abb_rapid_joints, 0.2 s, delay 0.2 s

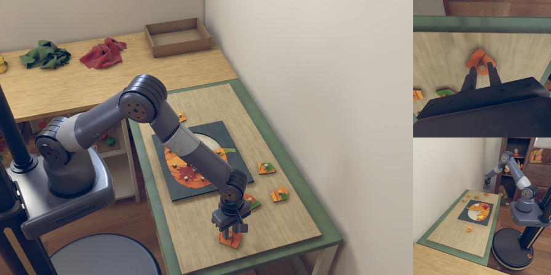R joints 49 58 72 0 50 38, 410 -398 849, 0 0 -100, -100 -6 0, 27. Torso joints 540. Base. Camera -31 -985 1915, 38 63 -67, 85 -52 0
MoveAbsJ [48.7,58.0,72.4,0.1,49.6,38.0], vmax, fine, tool0;
g_MoveTo 26.9;
Set_torso [540.3];
Set_base [0.0,0.0,0.0];

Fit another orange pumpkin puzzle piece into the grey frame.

MoveAbsJ [48.7,59.5,72.1,0.1,48.3,38.0], vmax, fine, tool0;
Set_base [0.0,0.1,0.0];
